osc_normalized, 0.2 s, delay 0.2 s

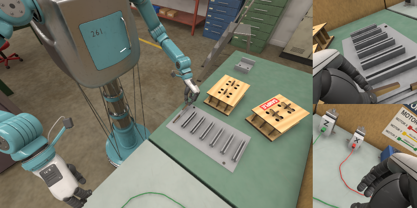R 451 -396 1116, 3 14 -99, 97 -26 0, 23, tips 15 28 124, 21 65 126, 4 66 125. L 424 216 935, 5 -39 -92, -100 -7 -3, 0, tips 15 -39 124, 16 -55 126, 6 -44 66. Base. Camera 686 -340 1587, -45 49 -74, 75 66 -2

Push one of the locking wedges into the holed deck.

[0.000, 0.000, 0.000, 0.000, 0.000, 0.000, 0.53, 0.000, 0.000, 0.000, 0.000, 0.000, 0.000, 0.000, 0.000, 0.000, 0.033, 0.083, 0.253, 0.004, 0.024, 0.073, 0.99, 0.005, -0.007, -0.004, 0.000, 0.007, -0.005, 0.000, 0.000, 0.000, 0.000, 0.000, 0.000]
